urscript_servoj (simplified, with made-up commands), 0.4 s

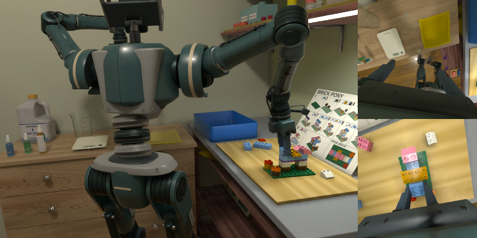R joints 41 123 -85 131 -108 44 85, 174 -506 101, 6 -14 -99, -91 -42 1, 30. L joints -20 134 40 108 132 -88 41, 380 260 402, 0 0 -100, 0 -100 0, 110. Torso joints 448. Base. Camera -897 -471 465, 92 32 -23, 32 -95 -4
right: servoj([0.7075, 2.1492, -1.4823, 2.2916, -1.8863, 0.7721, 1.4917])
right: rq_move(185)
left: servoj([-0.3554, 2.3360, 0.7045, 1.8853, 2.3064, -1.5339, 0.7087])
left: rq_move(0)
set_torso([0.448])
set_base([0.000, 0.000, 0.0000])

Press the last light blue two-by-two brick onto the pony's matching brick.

right: servoj([0.7032, 2.1152, -1.5085, 2.2698, -1.9199, 0.7547, 1.5150])
right: rq_move(254)
left: servoj([-0.3593, 2.3438, 0.7078, 1.8812, 2.3098, -1.5333, 0.7104])
set_base([0.000, 0.000, -0.0002])
